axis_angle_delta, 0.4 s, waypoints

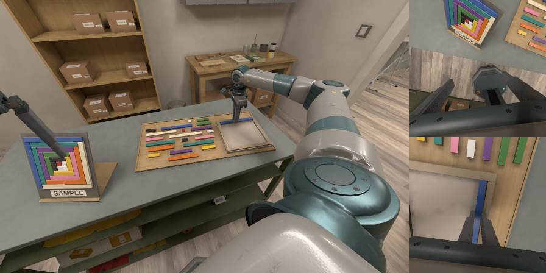R 541 -636 905, -2 -4 -100, 88 -48 0, 17. L 494 123 1183, 0 0 -100, 0 -100 0, 128. Base. Head -40 44. Camera 119 -55 1441, 55 -46 -70, -64 -77 0

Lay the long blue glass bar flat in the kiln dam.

right position: 0.2 -0.2 -0.4; rotation: 0.80 -0.60 0.02 2.5; gripper: 0.0
left position: 0.0 0.0 0.0; rotation: -0.75 -0.55 0.36 0.1
